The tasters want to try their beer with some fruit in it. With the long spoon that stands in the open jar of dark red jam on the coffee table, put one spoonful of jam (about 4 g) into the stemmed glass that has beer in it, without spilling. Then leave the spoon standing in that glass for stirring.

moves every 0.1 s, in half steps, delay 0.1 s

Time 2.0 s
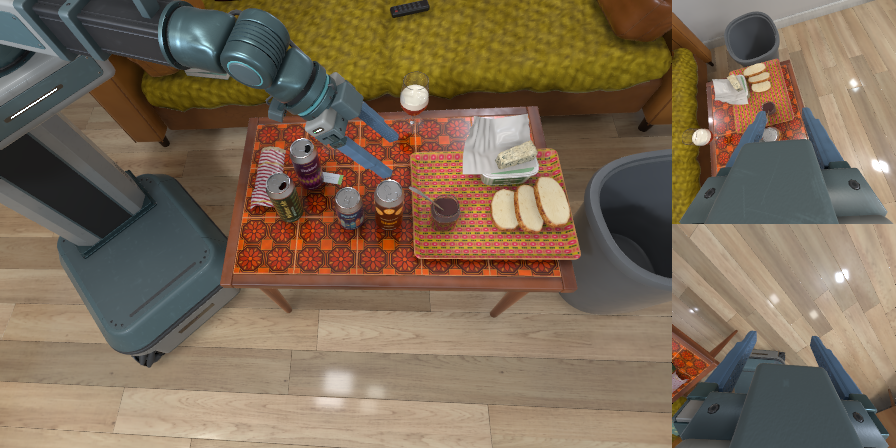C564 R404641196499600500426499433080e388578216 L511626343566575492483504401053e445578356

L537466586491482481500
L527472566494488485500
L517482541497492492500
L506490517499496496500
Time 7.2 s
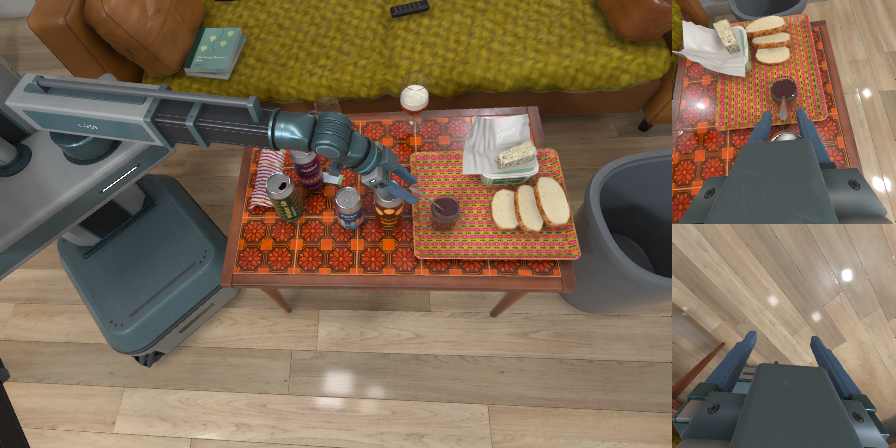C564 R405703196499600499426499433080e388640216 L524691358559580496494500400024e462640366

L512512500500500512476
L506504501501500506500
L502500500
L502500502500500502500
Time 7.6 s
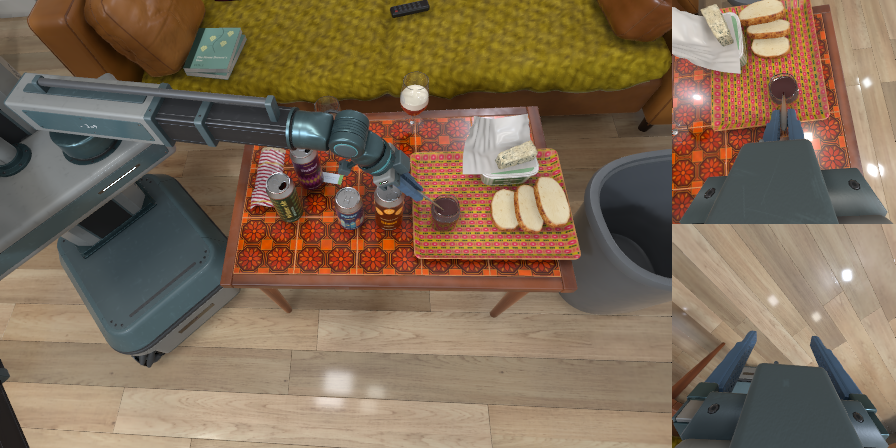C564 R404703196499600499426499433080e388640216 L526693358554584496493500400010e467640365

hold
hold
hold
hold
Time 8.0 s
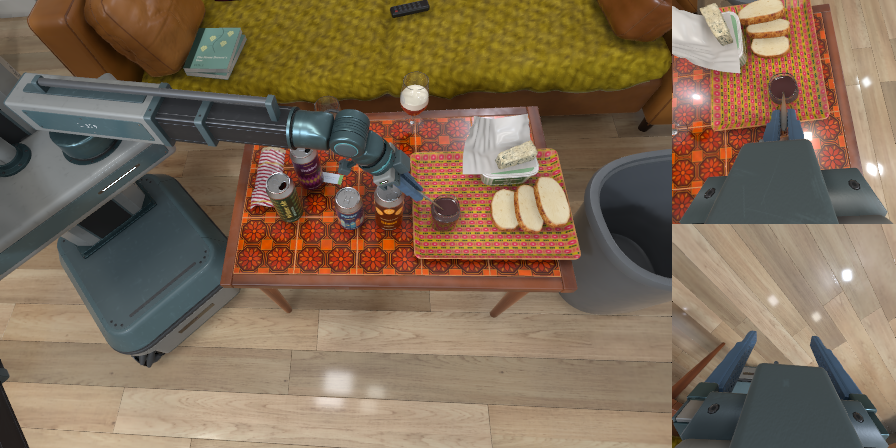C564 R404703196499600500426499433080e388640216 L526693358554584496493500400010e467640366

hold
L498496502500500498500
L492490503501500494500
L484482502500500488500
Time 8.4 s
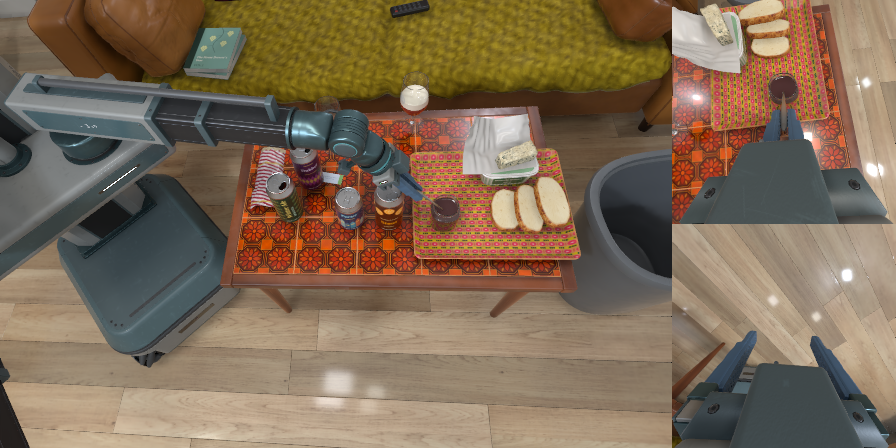C564 R405703196499600500426499433080e388640216 L525693358556583496493500400010e465640366

R498496502 L477476503500500484500
L475472503500500482500
L475472503498500482500
L478474501498500486500
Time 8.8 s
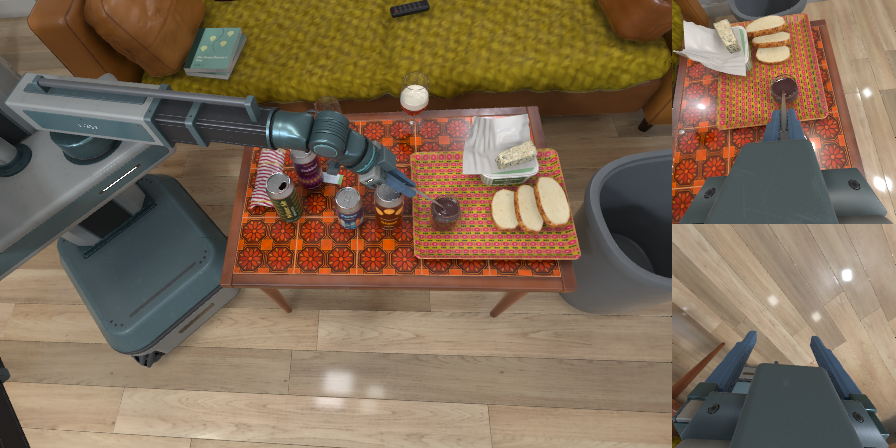C564 R404703196499600499426499433080e388640216 L521688359565576496493500400010e455640367

L484480502499500490500
L500496500500500500500
L514512498501500510500
L525520497502500516500
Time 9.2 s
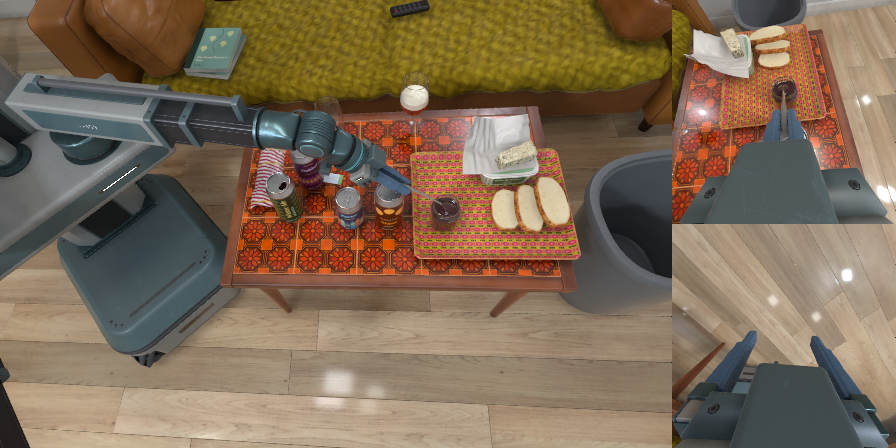C564 R404703196499600499426499433080e388640216 L520688359566575496493500400010e454640367

L522520499502500516500
L518516498500500514500
L512510500501500510500
L502500500500500502500
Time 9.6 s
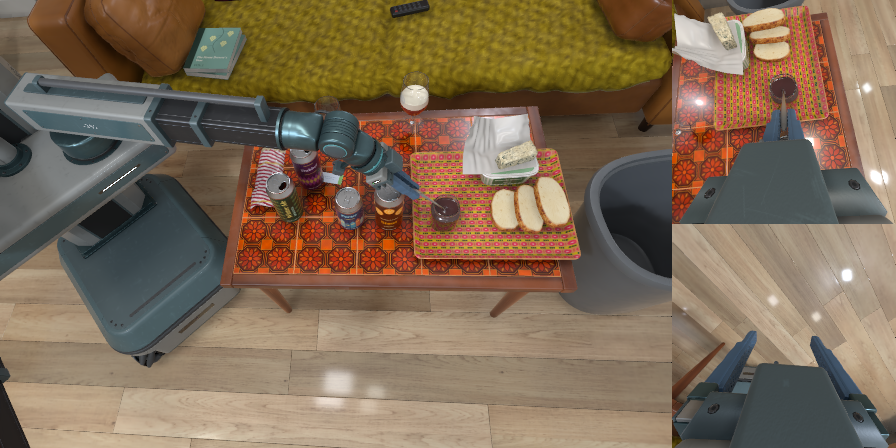C564 R404703196499600499426499433080e388640216 L524692358558582496493500400010e463640365

L492492501499500496500
L488486502499500492500
L490486503499500492500
L490486503499500492500
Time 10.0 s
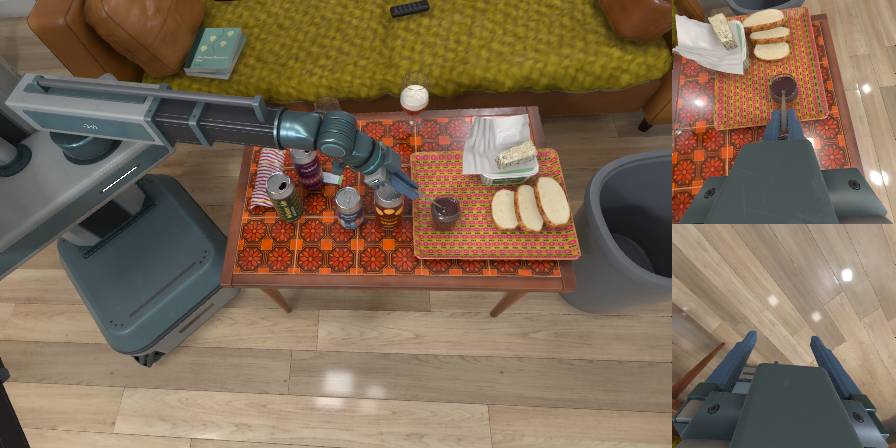C564 R404703196499600499426499433080e388640216 L523690358561579496493500400010e460640366

L490486501499500492500
L488486500499500492500
L488486500499500492500
L488486500499500492500
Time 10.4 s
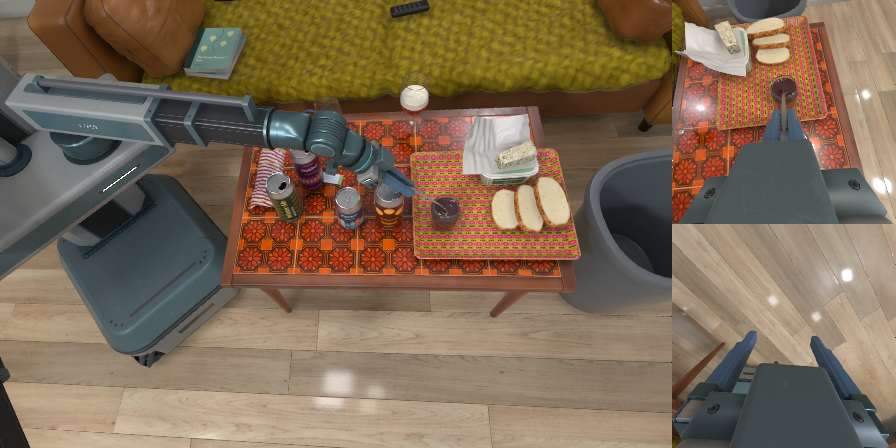C564 R404703196499600499426499433080e388640216 L521688359565576496493500400010e455640367

L490488501501500492500
L490488503501500494500
L490486503499500494500
L490486501499500492500
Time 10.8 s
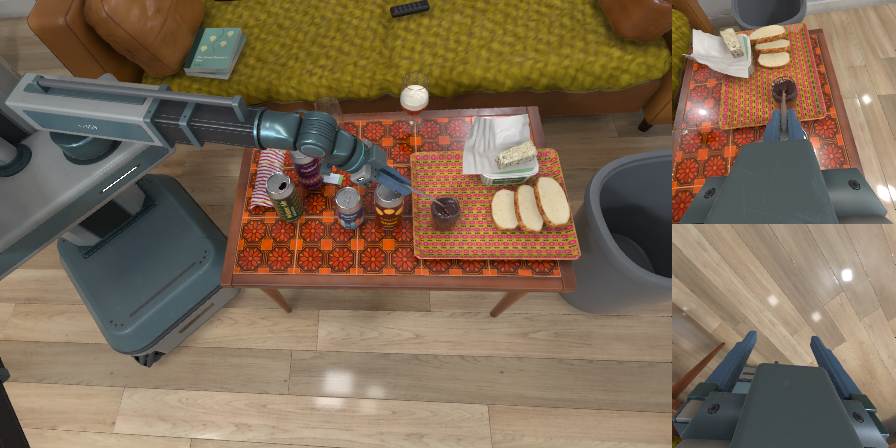C564 R404703196499600499426499433080e388640216 L519686359568573496493500400010e451640367

L492486501499500492500
L490484501499500492500
L488480502499500490500
L486474502500500486500
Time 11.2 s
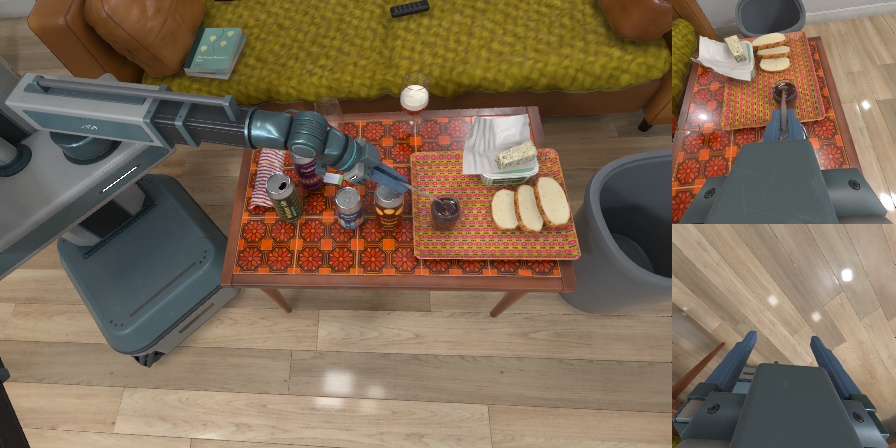C564 R404703196499600499426499433080e388640216 L517684359573569495493500400010e446640367

L484470502498500484500
L486470502498500484500
L488474502498500486500
L492484501
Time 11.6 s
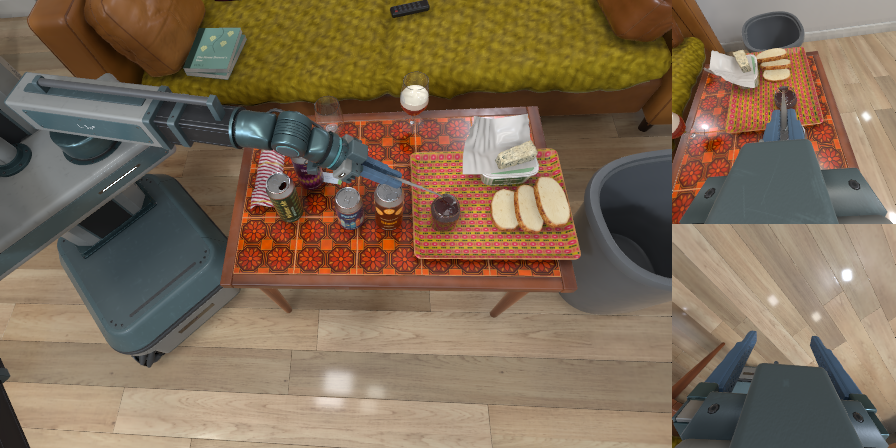C564 R404703196499600499426499433080e388640216 L514678359579560495493500400010e439640368

L496492499
L500496500
hold
hold
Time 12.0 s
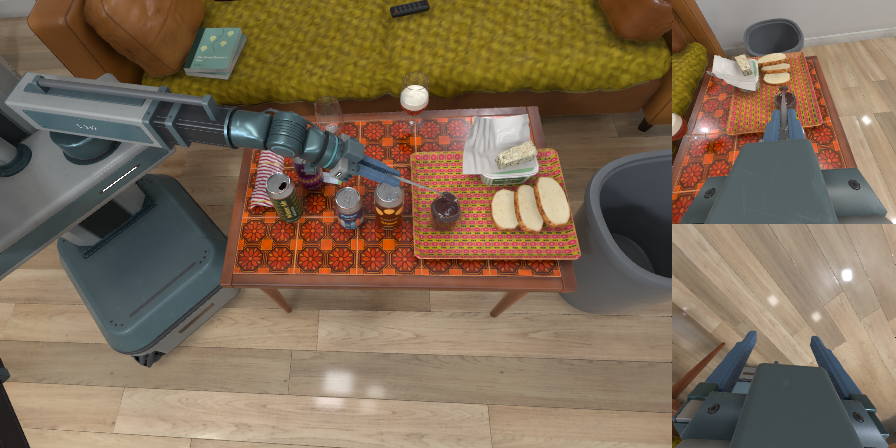C564 R404703196499600499426499433080e388640216 L514678359580560494493500400010e439640368

hold
hold
R498494500 L498494502
R498484500e500488500 L498484500e500488498
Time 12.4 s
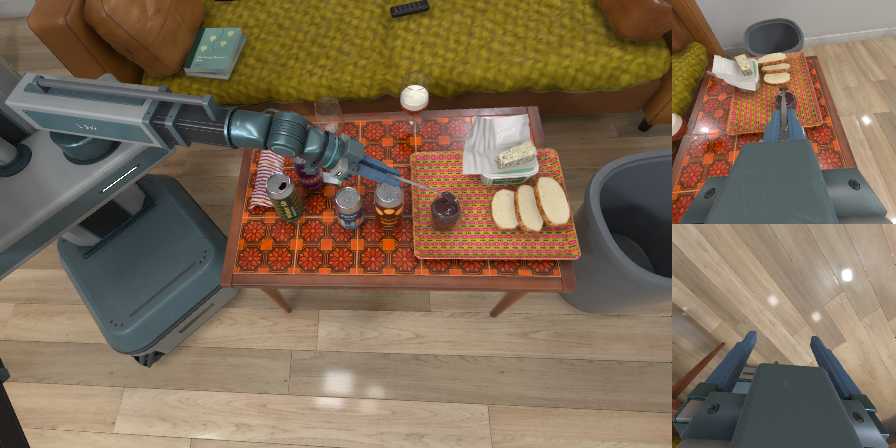C564 R404703196499600499426499433080e388640216 L514678359580560495493500400010e439640368

R498468500e500472500 L498468500e500472498
R500452500e500460500 L500452500e498460498
R500440502e500454500 L500440502e496454499
R500436502e500454500 L498436502e494454499
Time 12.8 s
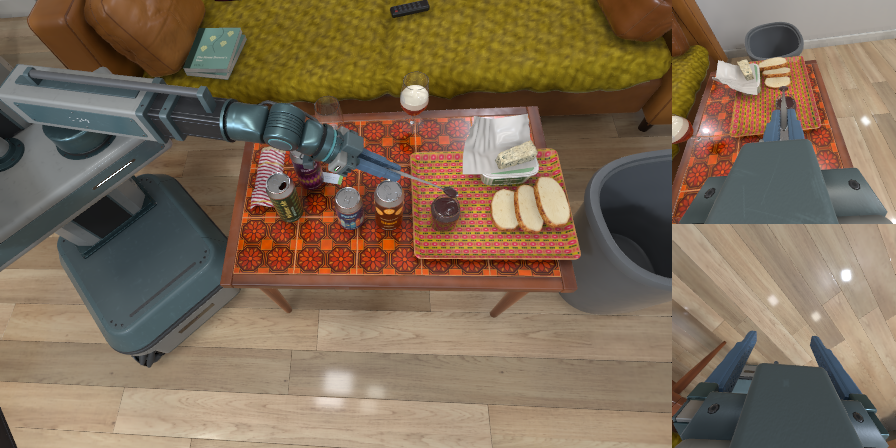C564 R404695196499600499426499433080e388632216 L514670359581559494493500400010e438632368

R498436502e500454500 L498440502e496454499
R498438500e500454500 L498444500e498454498
R498438500e500454500 L500446500e500454498
R500438500e500454500 L500446500e500454498
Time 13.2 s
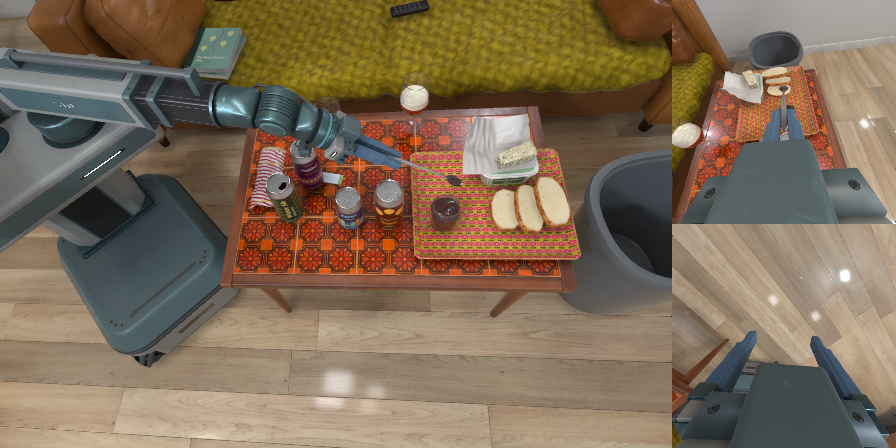C564 R404685196499600499426499433080e388622216 L514659359581558494493500400010e438622368

R500442500e500456500 L498450502e500456498
R498452500e500456500 L498458502e504456499
R498468502e500472500 L498474502e504472499
hold
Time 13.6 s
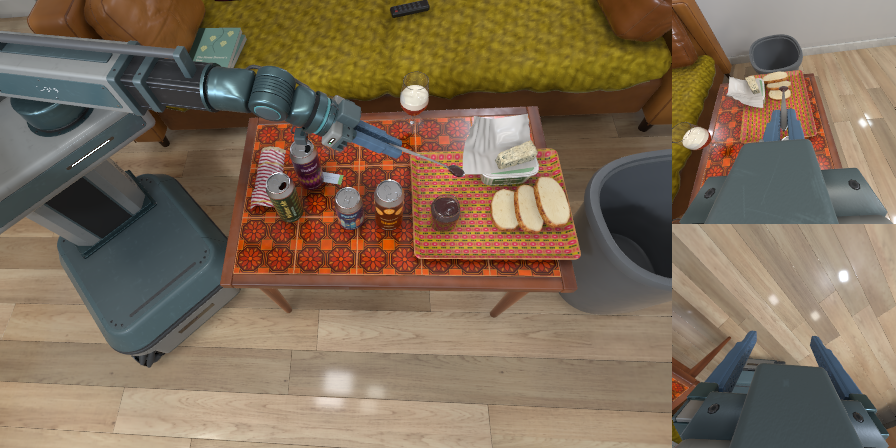C564 R404677196499600499426499433080e388614216 L514651359580560495493500400010e439614368

hold
hold
hold
L495496520500496500500
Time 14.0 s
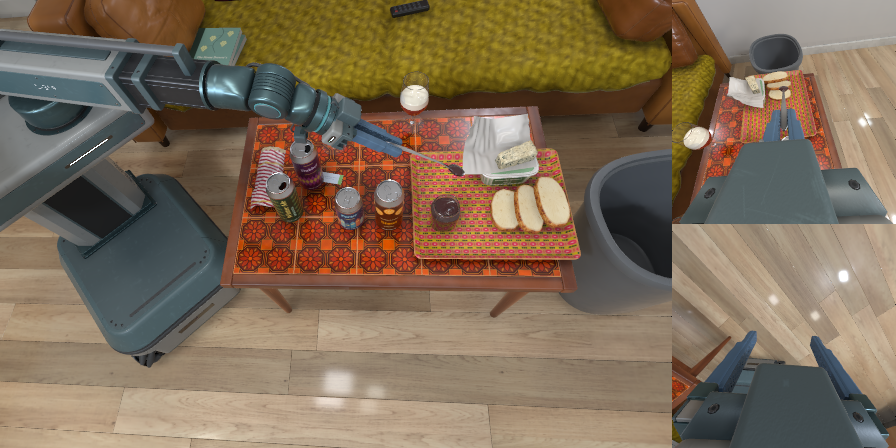C564 R404677196499600499426499433080e388614216 L514652359580560495493500400010e439614368

L490498543500494500500
L486500569500490502500
L482502584502488502500
L481502592502486502500
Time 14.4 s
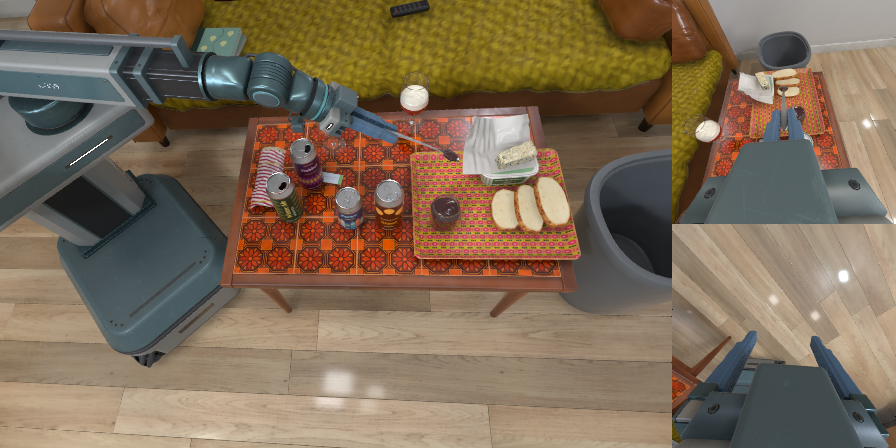C564 R404677196499600499426499433080e388614216 L511652372579561500500500400010e436614376

L483500595500486502500
L483502595500486502500
L483502593500486502500
L483502593502486502500
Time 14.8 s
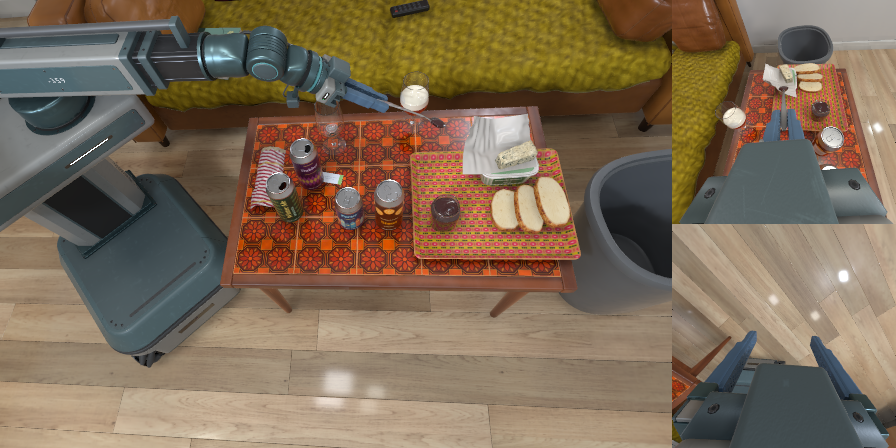C564 R404677196499600499426499433080e388614216 L508653392578562507509500400010e434614388

L483502595502486502500
L483502593500486502500
L485502591500486502500
L486500587500486502500
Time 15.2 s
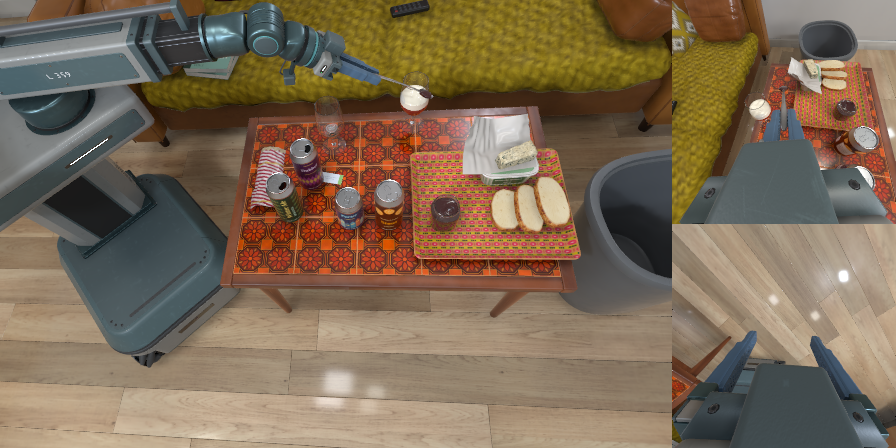C564 R404677196499600500426499433080e388614216 L505654412575564515519500402010e432614400

L487500577500488502500
L490500559500490502500
L492498541
R498498500 L495498524500496500500
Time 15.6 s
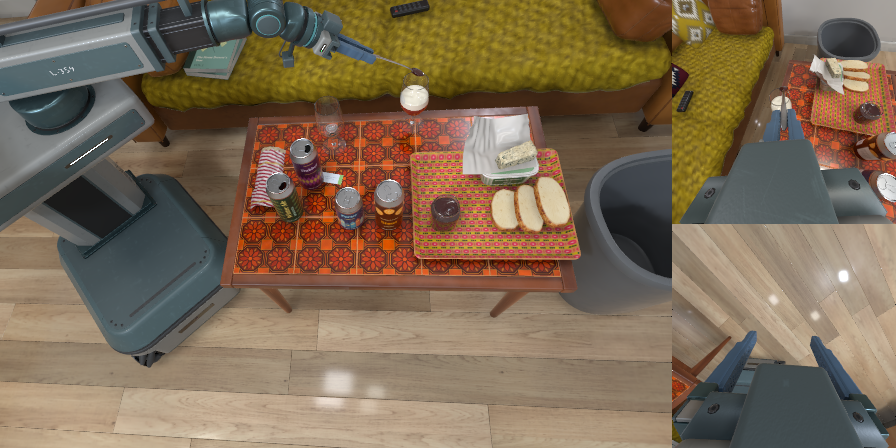C564 R404677196499600499426499433080e388614216 L503655425573565520526500403010e432614408

L497496510
hold
L498496502
hold
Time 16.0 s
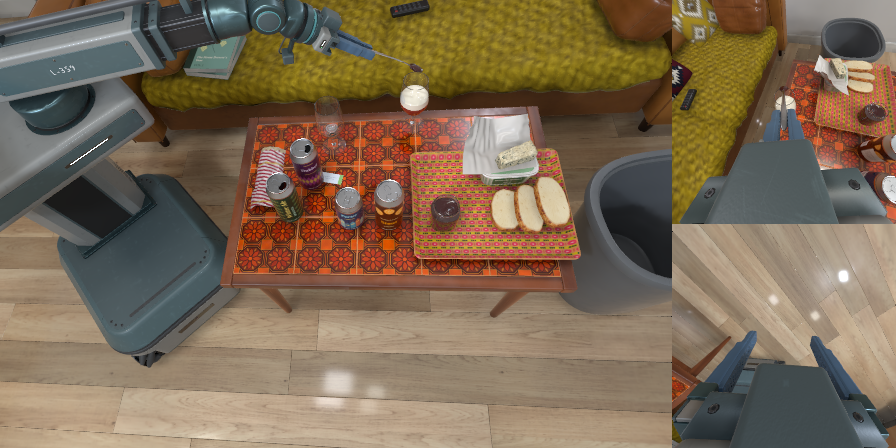C564 R404677196499600499426499433080e388614216 L503655426573565520527500404010e432614408

hold
hold
L504506501499500506500
L508518501496500512500
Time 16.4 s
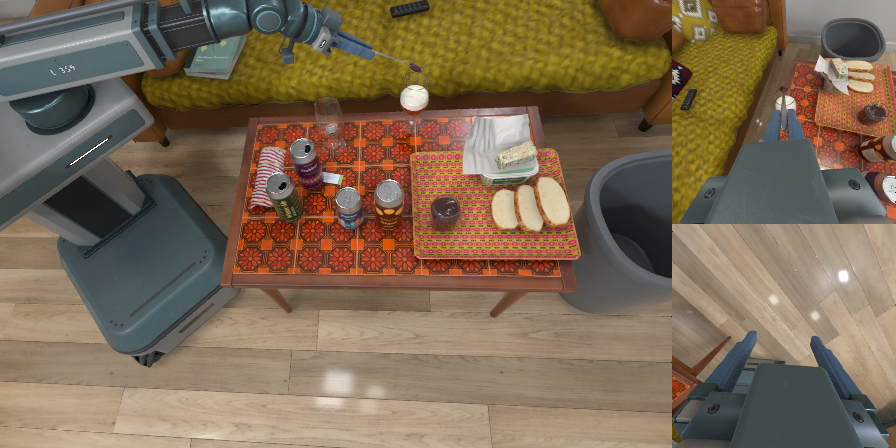C564 R404677196499600499426499433080e388614216 L503656426572566520527500404010e433614408

L514524504496500516500
L515528506495500520500
L521530507493500521500
L525530508493500521500
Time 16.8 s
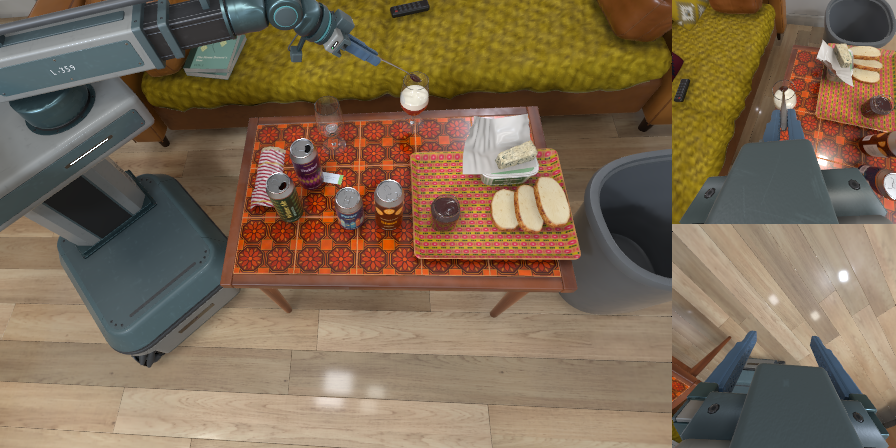C564 R404677196499600499426499433080e388614216 L507662427563576518527500404010e442614411

L527528508495500524500
L527526508495500524500
L529524508493500521500
L527522508493500521500
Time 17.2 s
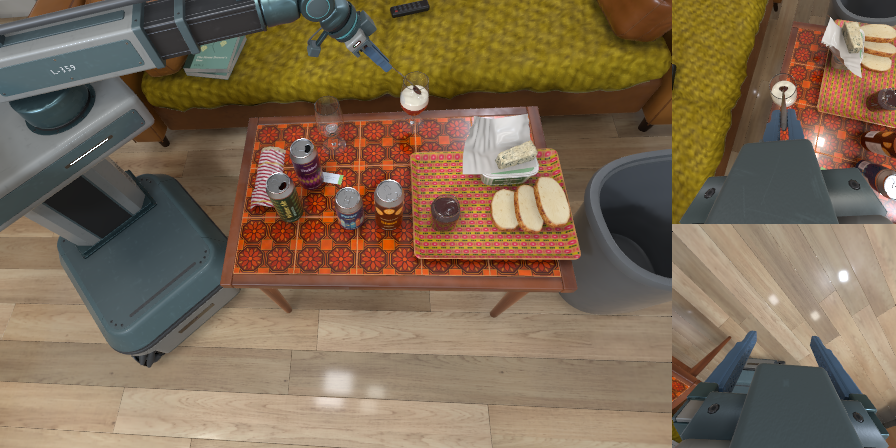C564 R404677196499600499426499433080e388614216 L513668428549586514527500404010e457614415

L523520507493500521500
L519516507495500520500
L515512506496500518500
L511510506496500516500
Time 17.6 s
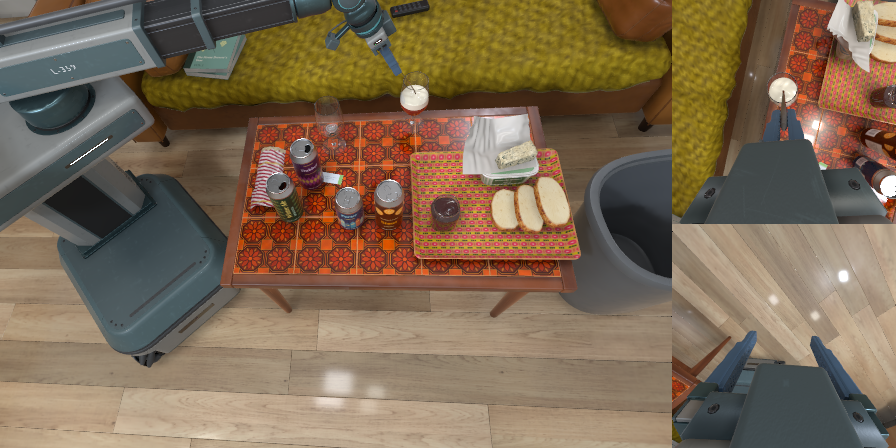C564 R404677196499600499426499433080e388614216 L518672430536593510527500404010e470614418

L508508503496500514500
L504506503496500512500
L502504502497500510500
L502502502497500508500
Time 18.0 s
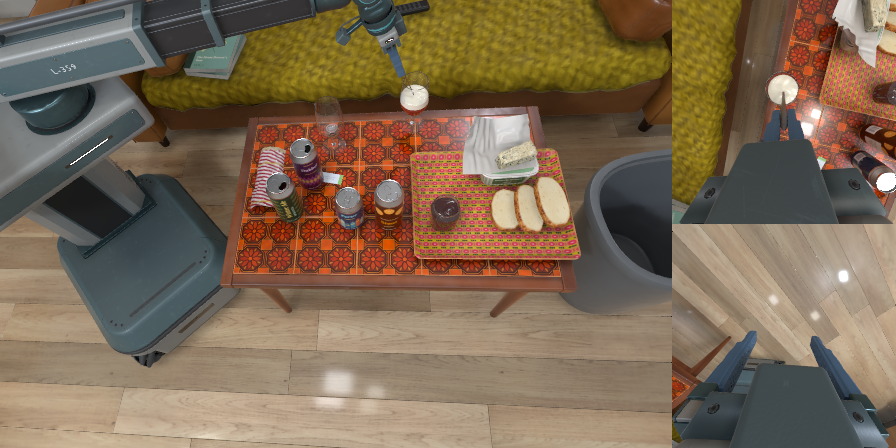C564 R404677196499600499426499433080e388614216 L519674430527596507527500404010e477614420

hold
hold
L498496500
hold
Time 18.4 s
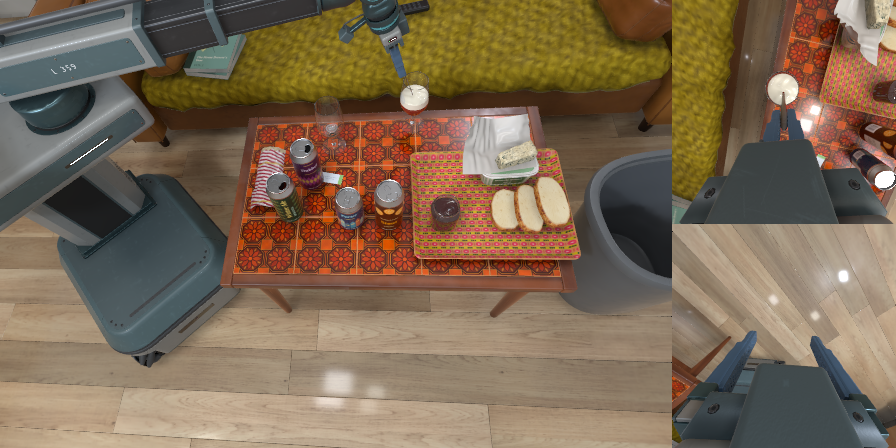C564 R404677196499600499426499433080e388614216 L519675430525597507527500404010e479614421

hold
hold
hold
hold
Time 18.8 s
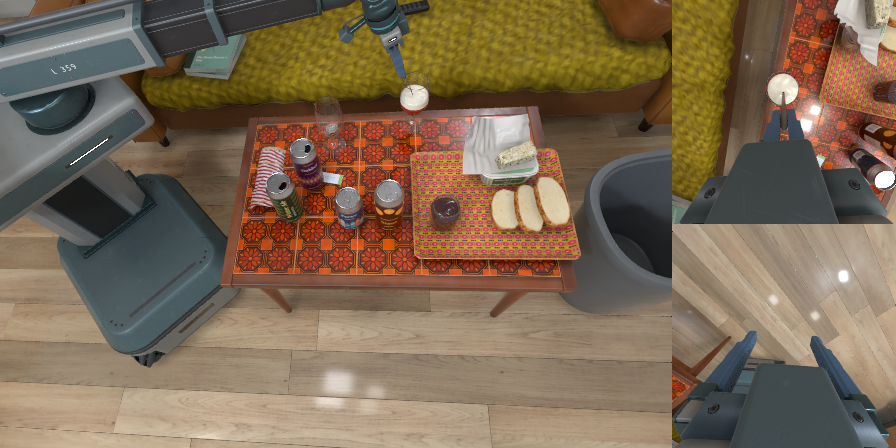C564 R404677196499600499426499433080e388614216 L520675430525597507527500404010e479614421

hold
hold
hold
hold
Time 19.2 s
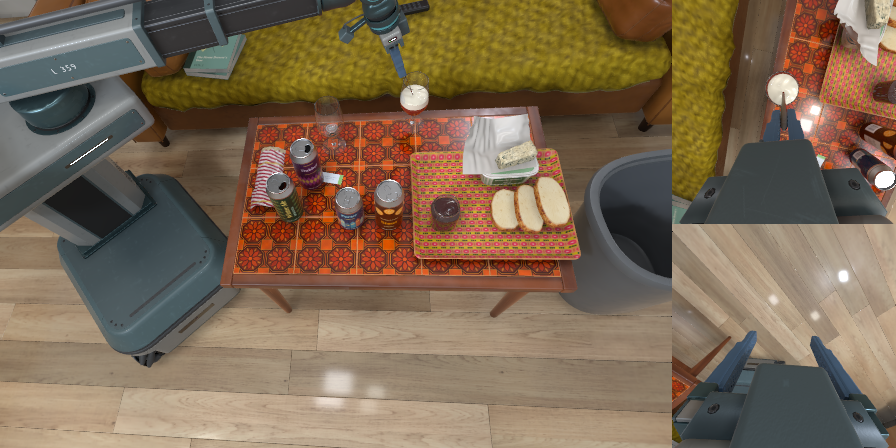C564 R404677196499600499426499433080e388614216 L520675430525597507527500404010e479614421

hold
L500496500500500500514
hold
hold
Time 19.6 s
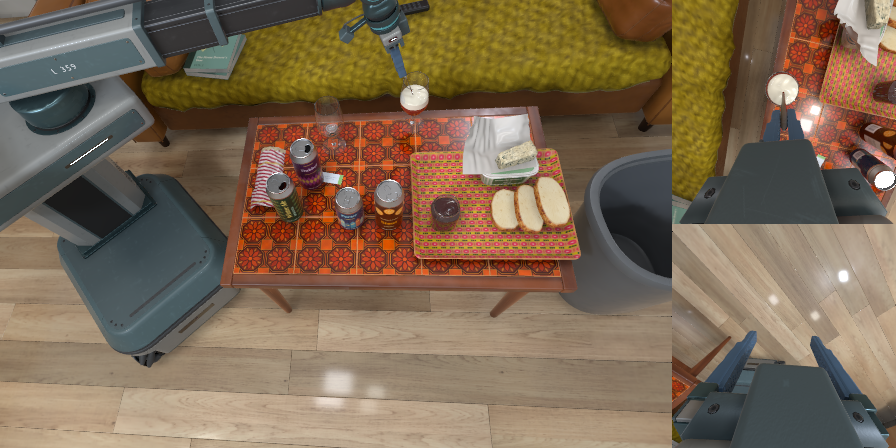C564 R404677196499600499426499433080e388614216 L520675430525597507527500404013e479614420

hold
L492496499500500498521
L476490495503500490500
L455484490506500483521
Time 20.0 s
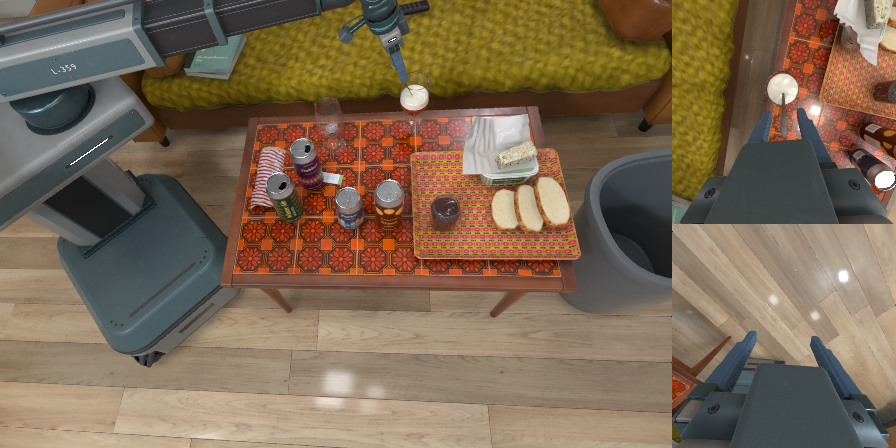C564 R405677196499600499426499433080e388614216 L518674430528596508527500404045e476614420

L434476483508500473500
L422468479509500467515
L418462479509500465500
L422460479509500467508
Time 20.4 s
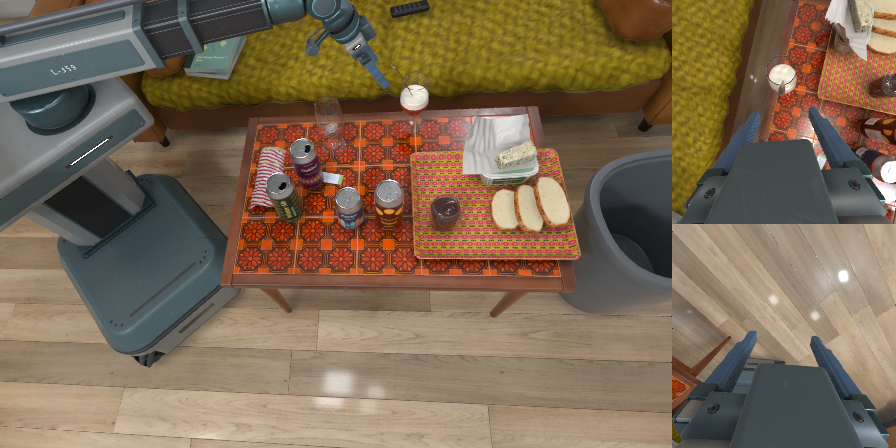C564 R404677196499600499426499433080e388614216 L503669426548587513527500404073e448614412

L438464483508500475500
L455472488504500482500
L477484493501500490500
L492492499
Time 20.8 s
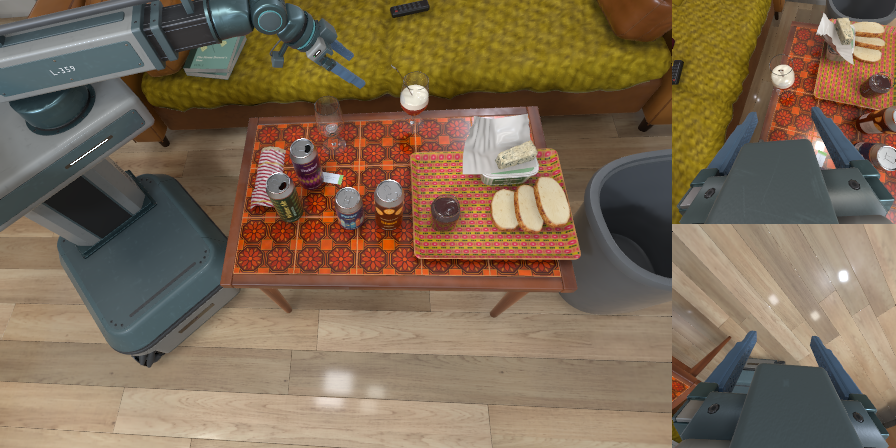C564 R404677196499600499426499433080e388614216 L493664423559579517527500404080e431614408

hold
hold
hold
hold
